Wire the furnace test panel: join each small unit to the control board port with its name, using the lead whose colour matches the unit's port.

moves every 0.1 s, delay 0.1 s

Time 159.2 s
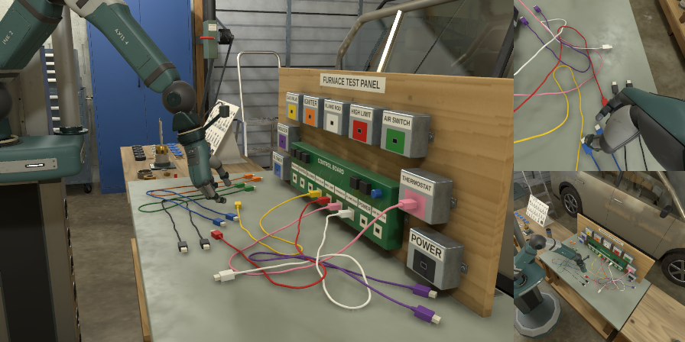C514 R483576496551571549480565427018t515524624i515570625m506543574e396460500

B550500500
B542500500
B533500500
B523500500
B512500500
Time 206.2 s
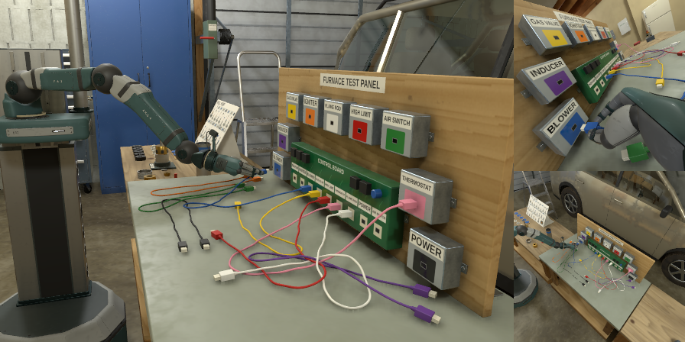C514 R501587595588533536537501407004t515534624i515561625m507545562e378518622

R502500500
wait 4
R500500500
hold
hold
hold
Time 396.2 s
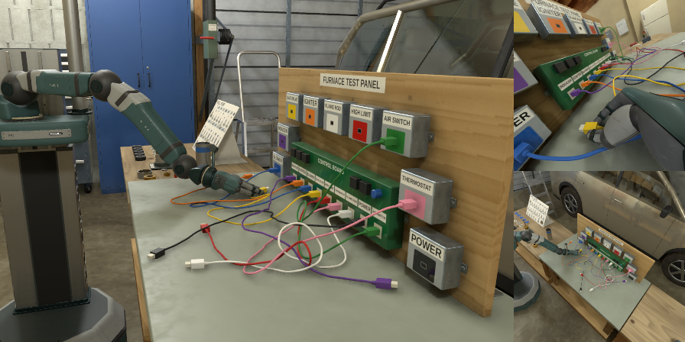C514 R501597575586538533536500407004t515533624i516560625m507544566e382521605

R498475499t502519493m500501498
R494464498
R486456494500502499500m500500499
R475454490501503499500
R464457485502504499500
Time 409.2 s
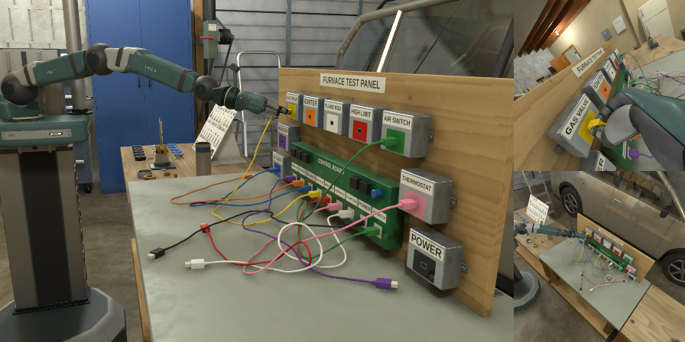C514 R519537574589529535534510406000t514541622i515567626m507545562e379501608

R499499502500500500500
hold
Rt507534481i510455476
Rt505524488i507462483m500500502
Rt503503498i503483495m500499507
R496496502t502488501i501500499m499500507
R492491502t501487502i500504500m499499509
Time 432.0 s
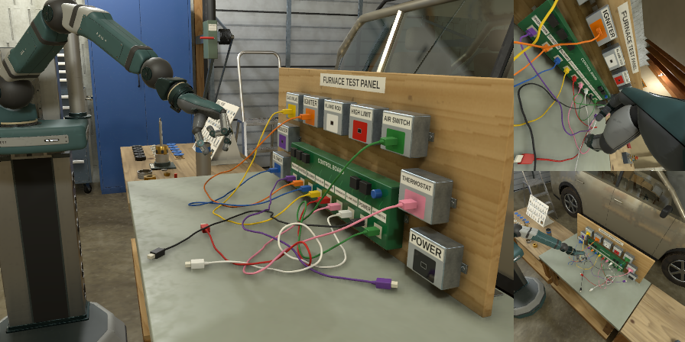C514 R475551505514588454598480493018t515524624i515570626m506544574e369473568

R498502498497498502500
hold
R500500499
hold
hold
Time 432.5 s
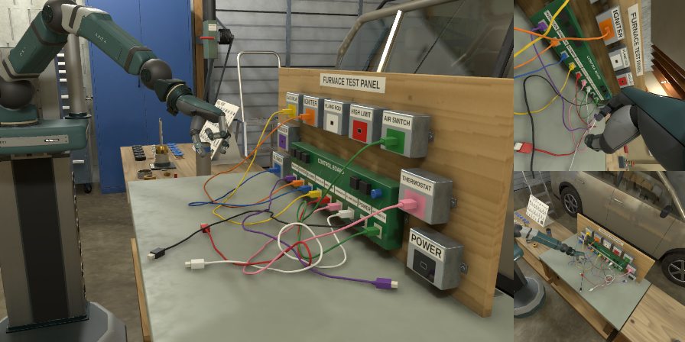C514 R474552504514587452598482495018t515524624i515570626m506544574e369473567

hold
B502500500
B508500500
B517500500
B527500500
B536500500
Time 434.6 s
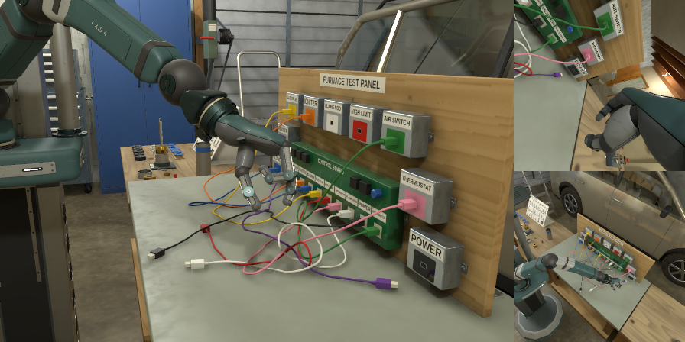C514 R507552407514587453598482496018t515524624i515570626m506544574e401473470

B534500500
B525500500
B516500500
hold
hold
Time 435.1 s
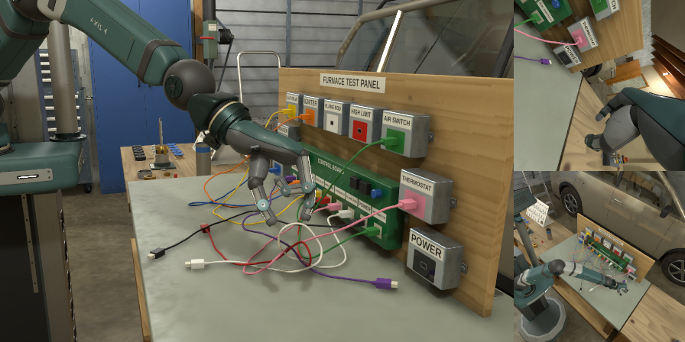C514 R511552396514587453598482495018t515524624i515570626m506544574e405473459

hold
R498502506499497505500 B501500500
R495505512498492512500
R491507523496485521500
R487510532495478528500
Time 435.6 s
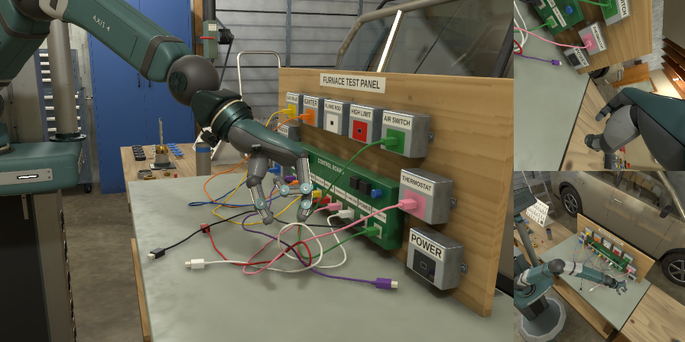C514 R509553399507587451600494504018t515524624i515570626m506544574e405473460

R484513540495471534500
R481515544497466537500
R480516546499462537500
R479515546501459535500
R478516546504458534500
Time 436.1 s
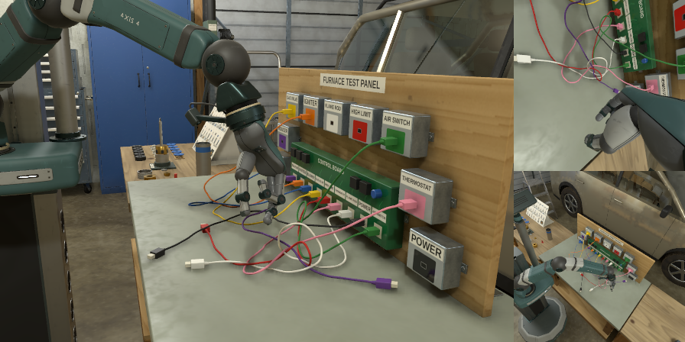C514 R498561423487580442560553560018t515524624i515570626m506544574e412477466

R478515546508458533500
R478515545511457532500
R478515544514457531500
R478515543517459530500
R479516542520461529500
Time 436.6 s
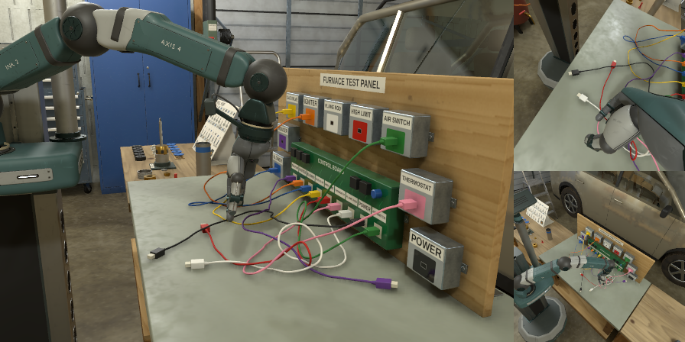C514 R486569447485584448469547583018t515524624i515570626m506544574e423492473

R482520536520466525500
R485524529518473520500
R489528519513483514500
R494529510507491508500
R497524504
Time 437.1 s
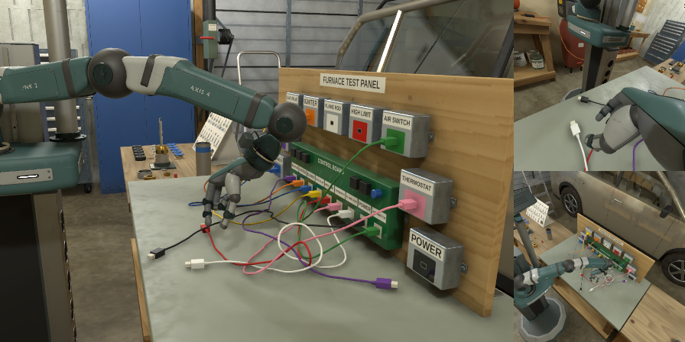C514 R480582461477590463427509568018t515524624i515570626m506544574e430511478

R499515501501499501500
R499507500
R500504499
hold
hold
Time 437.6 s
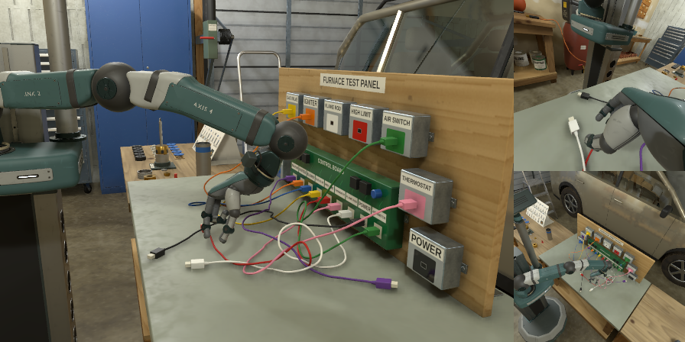C514 R479586461476590463426508567018t515524624i515570626m506544574e430515478

R500500500
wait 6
R500500501
hold
hold
hold
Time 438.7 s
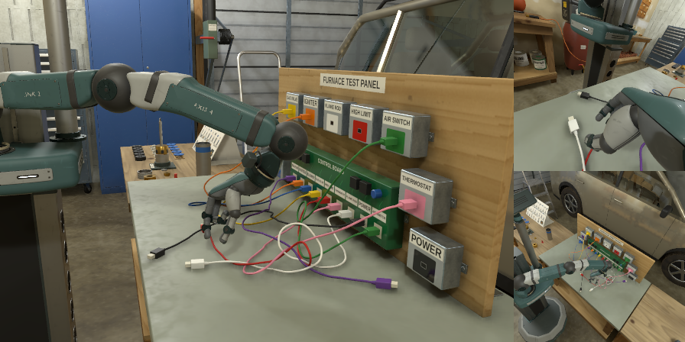C514 R479586461476590463426508567018t515524624i515570626m506544574e430515478

R496503496
R492506491501501500500
R486511486502501500500
R484515483502502499500
R487515486
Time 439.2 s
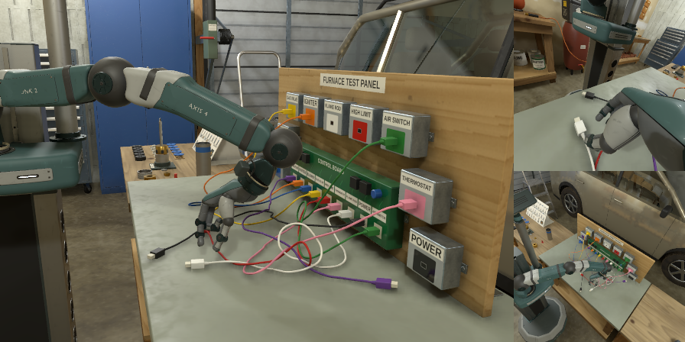C514 R475591456476591466428507569018t515524624i515570626m506544574e429511475

R492514491501501500500
R496510496
R499507498
R501503497
R502501494500501500500
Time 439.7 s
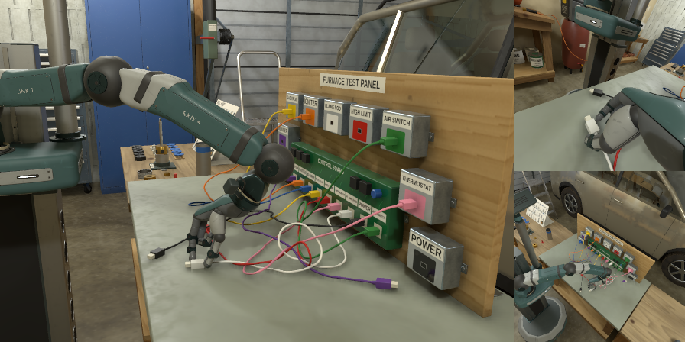C514 R473596453476591467428506570018t515524624i515570626m506544574e429512473

R504500490500502500500
R504500488500502500500
R504500488500502500500
R503500491
R503500499
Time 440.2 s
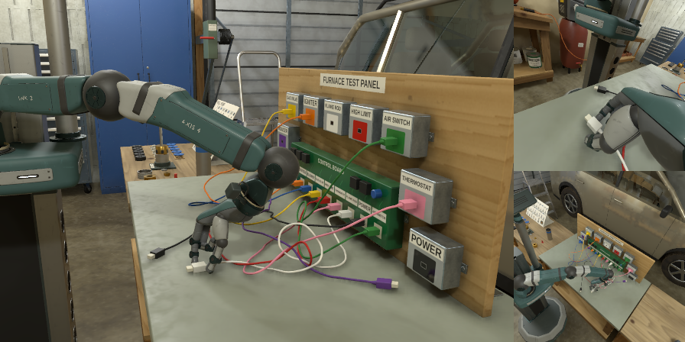C514 R474596448474591468431506572018t515524624i515570626m506544574e429520469

R503499505
R503499509500498500500
R503499508
R502499505
hold
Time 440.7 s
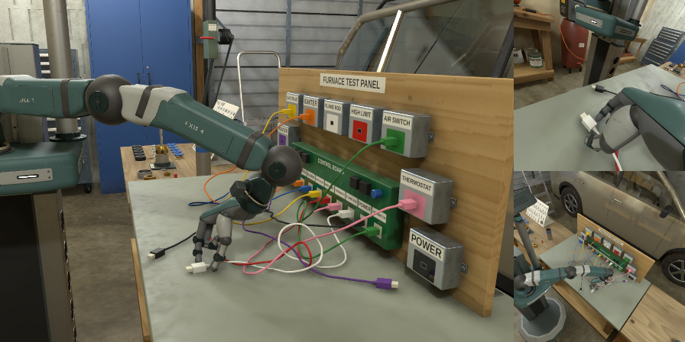C514 R476596451475591467429506571018t515524624i515570626m506544574e429521471

R500500500
hold
hold
hold
R494500497499502499500
R488499494498504499500
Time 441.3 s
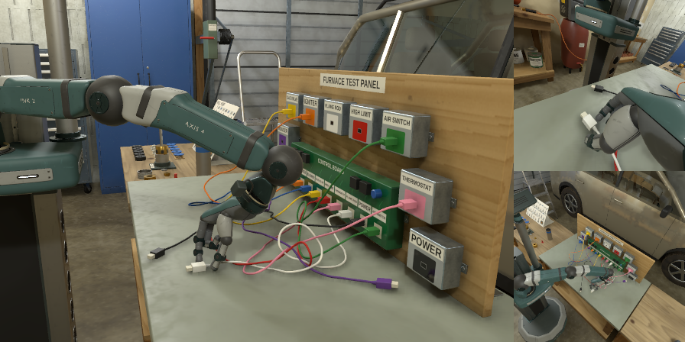C514 R476596451475591467429506571018t515524624i515570626m506544574e429519471

R484498492498505499500
R485499492498505500500
R492499491498504500500
R500500490499503500500
R504500490500502500500
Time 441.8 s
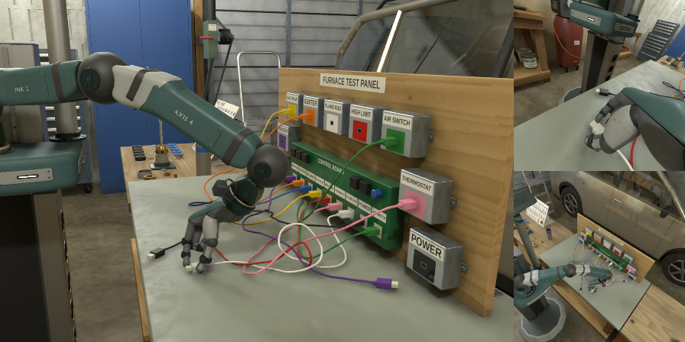C514 R470595446473590466436510576018t515524624i515570626m506544574e427511468

R504500492
R504500501
R504501509500498500500
R505503514500497500500
R506503513500497500500
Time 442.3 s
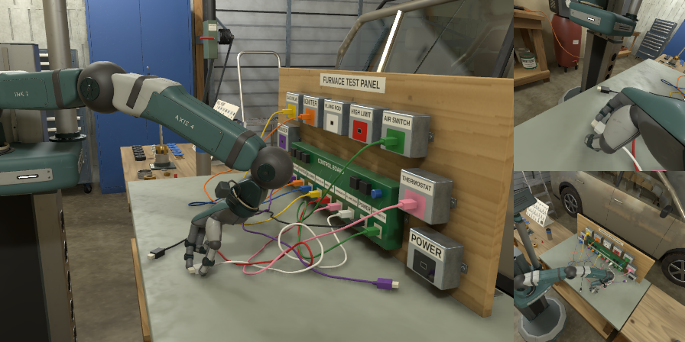C514 R472595445473590466436509576018t515524624i515570626m506544574e428515468

R504502508
hold
hold
R500501499i500502500
Ri499502500
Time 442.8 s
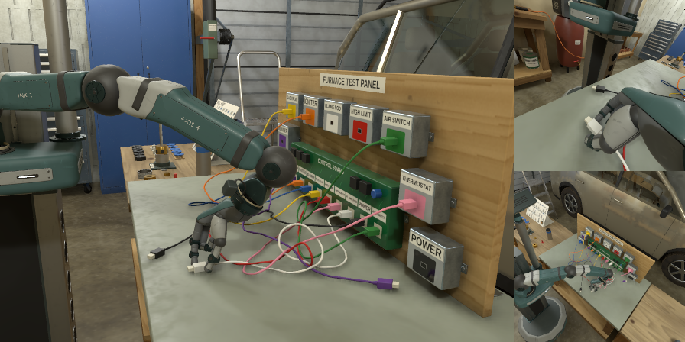C514 R474596449474590465433509574017t515524624i515569625m506544574e429516470

Ri499502500
R500501500i499502500
R501501501
R502502501
Ri499503501
hold
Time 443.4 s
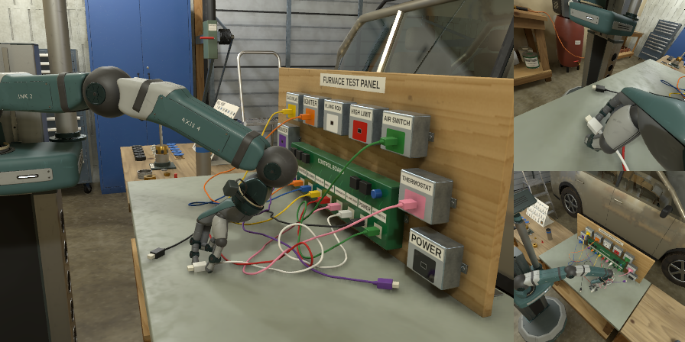C514 R474596449474590465433509574018t515524624i515569625m506544574e429517470

hold
Rt500504500i500496500
Ri500495500
Rt500504500i500495500
R501502500500500499500t500504500i500494500
Ri500494500
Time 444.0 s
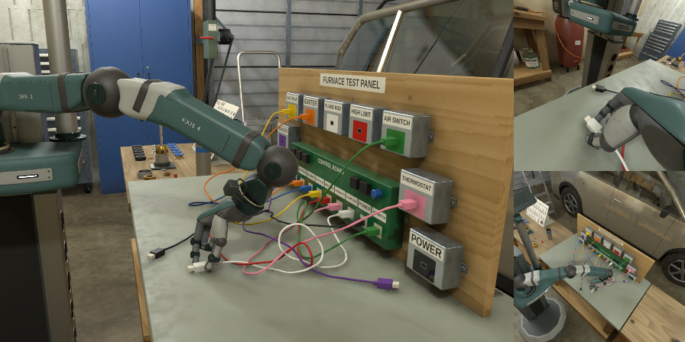C514 R474596449474590465433509574013t515527624i515567626m506544574e429517470

Rt500503500i500494499
R500502500500500500500t499503500i500493499
Rt499500500i500497499
Rt500504499i500494499m500500499
Rt501508497i501491497m500500497
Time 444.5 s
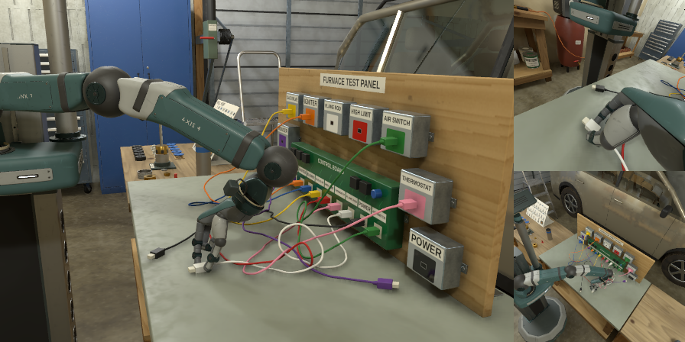C514 R474596449474590465433509574008t515529624i515562626m506544574e429517471

Rt501511497i501490497
Rm500500497
Ri502490497m500500497
Rm500500497
Rm500500497
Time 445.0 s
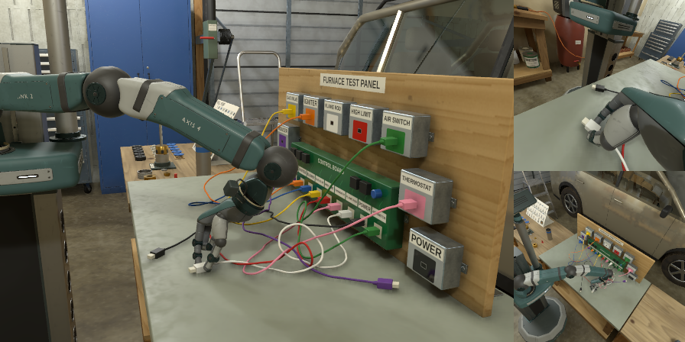C514 R474596449474590465433509574006t515531624i516560625m507544570e429517471

hold
Rm500500497
R500499500t502512497i501489497m500500497
R500495500499501499500i501488496m500500497
R500490503494506497500t502510497i501490497m500500497
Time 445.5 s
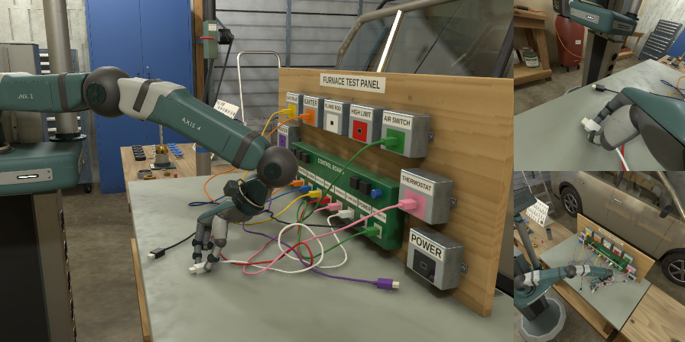C514 R474596449474590465433509574006t515531624i516560625m507544566e429517471

R500484507487513495500t501506499i501493498m500501498
R500483511481522491500t501505499i501495499m500501499
R501486516476531486500m500500501
R502490519474539483500i501494498
R503495520476544481500t502507498i501492497
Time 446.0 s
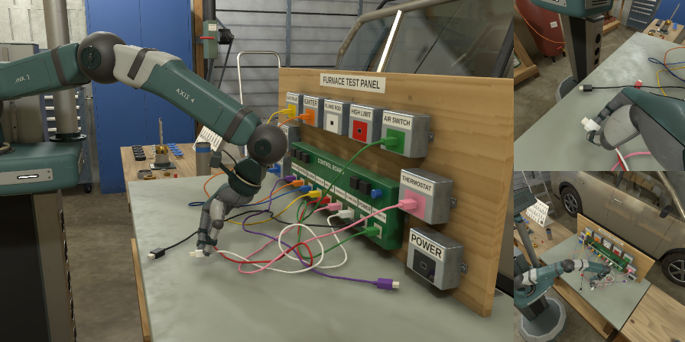C514 R475589455472581448468543584007t515531624i516561626m507545564e424493476

R505498520480547479500t502509498i501491497
R505499519485549478500t502510497i501490497m500501499
R505498518490551477500t502511497i502489497
R505498517494551476500t502512496i502488496
R506498517499550475500
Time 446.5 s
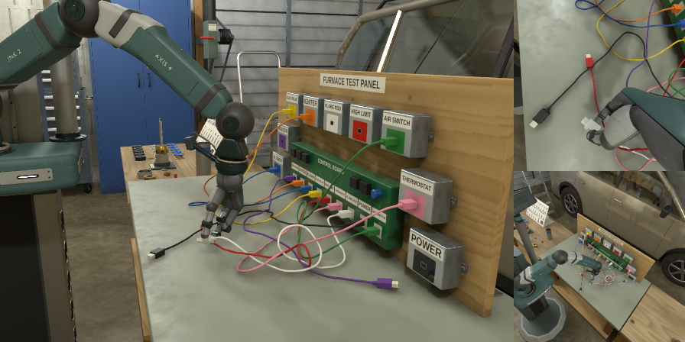C514 R477588466457580458557560556006t515532624i516561626m507545563e414474481

R507498517504550475500t502512497i502487496
R507498517508549474500
R507498517513548474500
R505500516516545474500
R504504514519541475500
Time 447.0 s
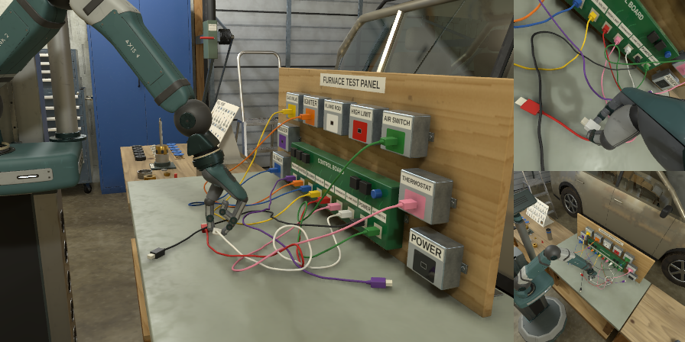C514 R481588476479598502597521486006t515532624i516560626m507545563e405463484

R503509511520535477500
R502514508519529480500
R501516505516521484500
R500515503511514489500t502510497i501489496
R500512502507508493500t501506499i500493498
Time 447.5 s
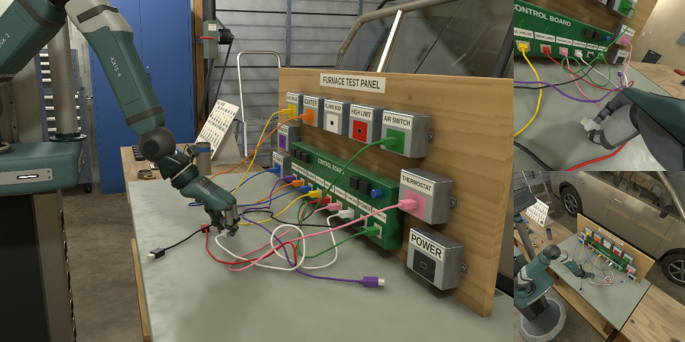C514 R483593482523592533581501441006t515532624i516560626m507545563e409467484

R500508501t501505499i500494498
R500504500m500499501
hold
R500501499m500499502
hold
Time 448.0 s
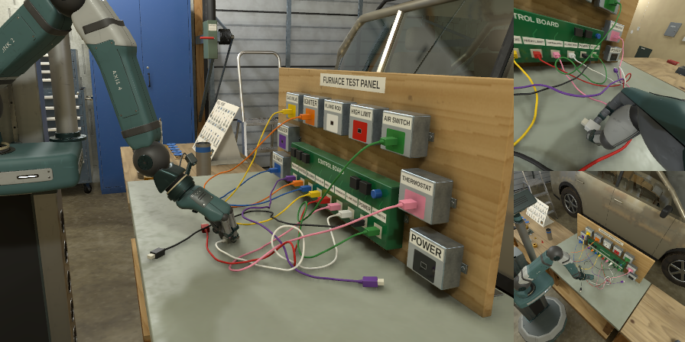C514 R484596482529589535578500437006t516531624i515561626m507544564e411470484

hold
R499502500508509492500
R499504500517518483500
R499507500523520476500t501504499i501495499
R500508500523518472500m500500501
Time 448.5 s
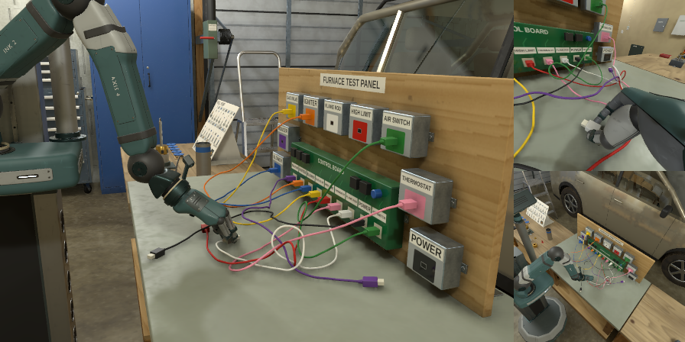C514 R484597483548577542567500426006t516532624i515561625m507544565e416475483

R500509500521514471500t500504499
R500509500518509474500t500505499
R500506501511505484500i500495498
Rt499506499i501493498
hold
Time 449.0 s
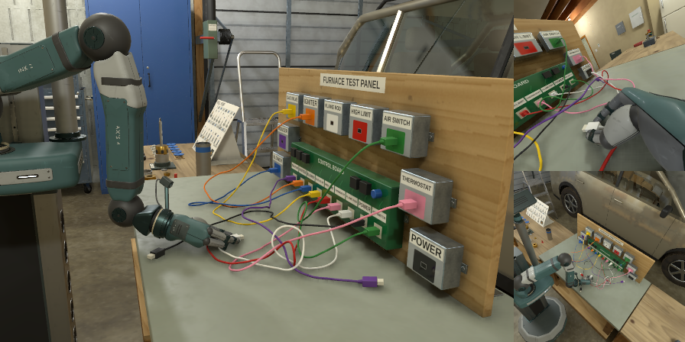C514 R486598483579538548552500415006t517531624i516560625m507544566e425493482

Rt499505499
Rt499507498i501491498
R501500500t500513496i502486495
R501497500t501518494i503481493m500500499
R499491499t501518494i503480493m500501498
R496483499t500516495i502483494
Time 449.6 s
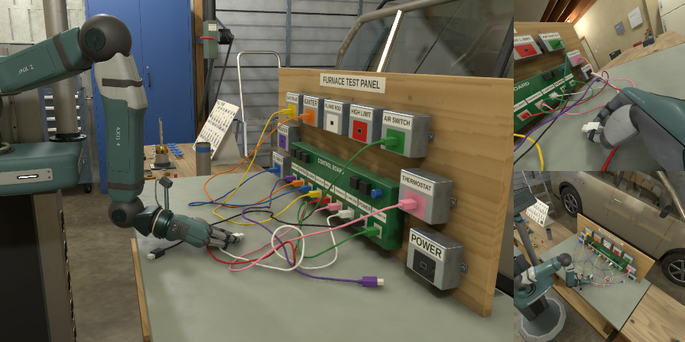C514 R486596483579538548552500415005t516532624i517559626m507544565e424491482

R494469498t500510497i501489496m500501498
R495455496500501500500t500509498i501490497
R500446491500502500500
R506443485501503499500
R515445476501505499500
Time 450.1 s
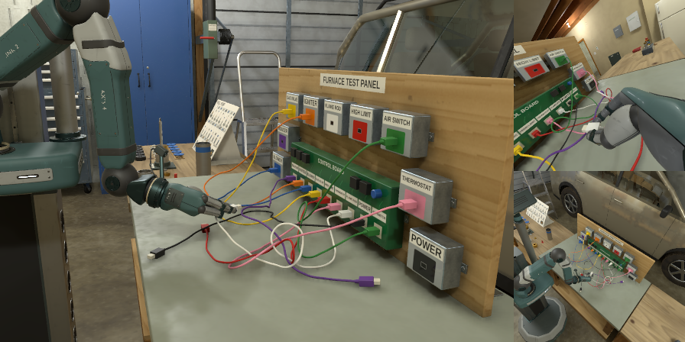C514 R485573479581537546549500413006t515531625i516560626m507545563e411470482

R523450468501506500500
R528454463500506500500
R530456459500507499500
R531457458501507499500t501511497i502488496
R530459458501506500500t501513496i502486495
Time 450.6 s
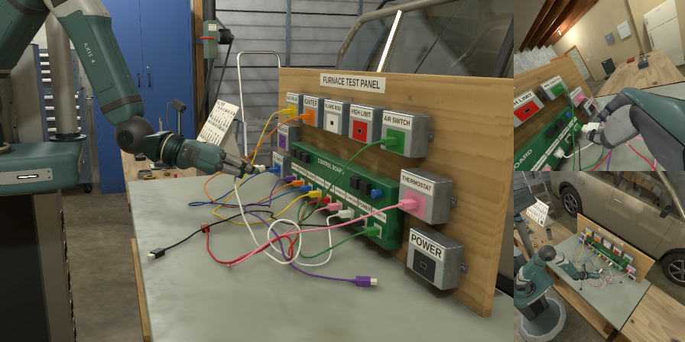C514 R500549460585536537540501408006t515531625i516559626m507545563e397458479

R528461460500506500500t502515495i503484494
R524465464500505499500t502517495i503483494
R517474473500504499500t502519494i504481493
R511483482t501517495i503483494
R505492490t501511497i501489496m500500499
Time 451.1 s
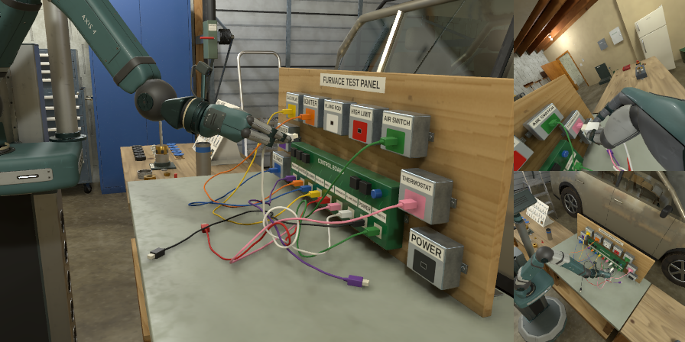C514 R511533445588535531533502406005t515532624i518559626m507545563e394456476

R501498496500501500500t501509498i499490497
hold
Ri501490497
Rt501510497
hold
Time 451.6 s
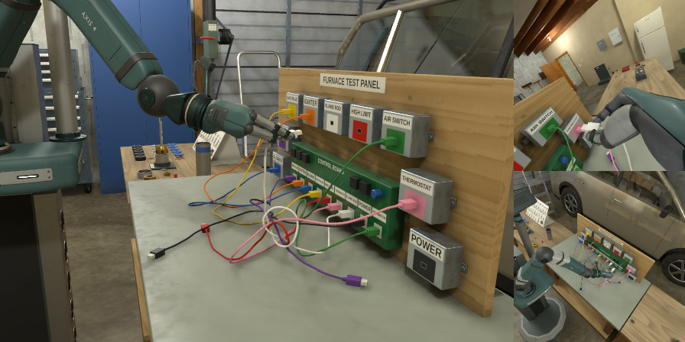C514 R512533444588535531532502405006t515531625i516559626m507545562e394456476

hold
B496500500
B487500500
B476500500
B465500500
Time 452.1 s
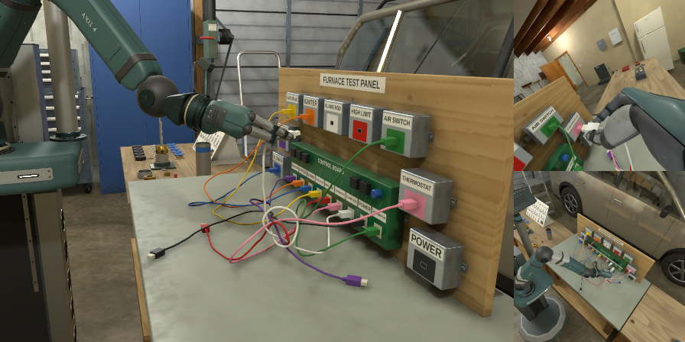C514 R510533448588535531532502405006t515531625i516559626m507545562e393456481

B455500499
B446500499
B440500499
B435500500
B432500499
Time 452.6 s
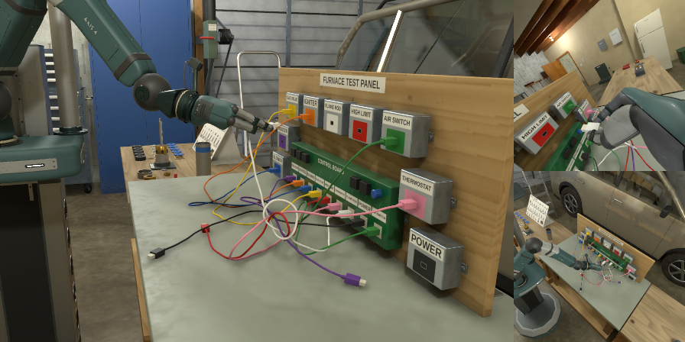C514 R501533475588535531532502405006t515531625i516559626m507545562e384456508

B431500499
B433500499
B436500500
B441500499
B448500499
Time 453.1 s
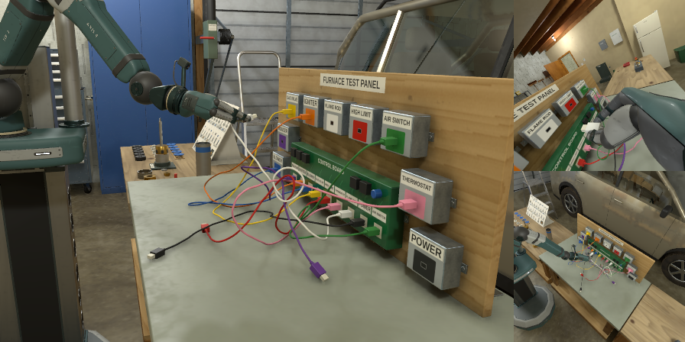C514 R490533507588535530532502405006t515531624i516559626m507545562e373456540

B457500500
B468500500
B479500500
B490500500
hold
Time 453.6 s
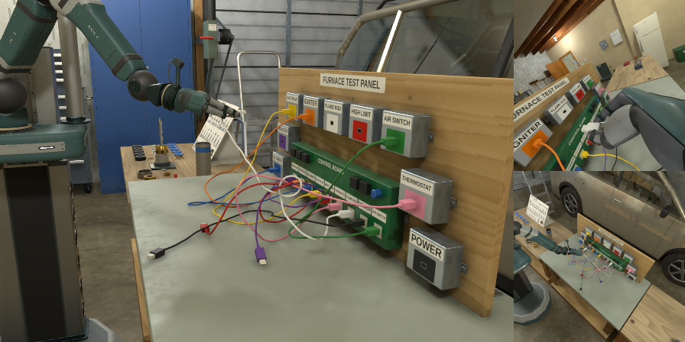C514 R485532522589535530532502405006t515531624i516559626m507545562e368456555

hold
hold
hold
hold
hold
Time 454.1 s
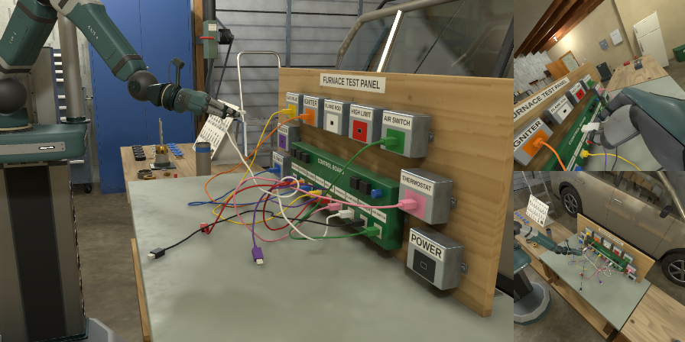C514 R485533522588535530532502405006t515531624i516559626m507545562e368456555

R500500500500500500500
hold
hold
R506500495
R514501490500501500500
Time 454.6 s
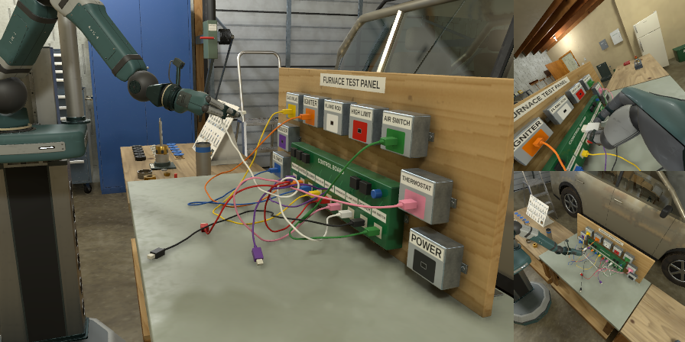C514 R486533521589535530532502405006t515531624i516559626m507545562e369457554

R526502481501502499500
R536503475
R546503473501502499500t502510497i501489496
R551503475t503512497i502487496
R550503483501500499500t503514496i503486495
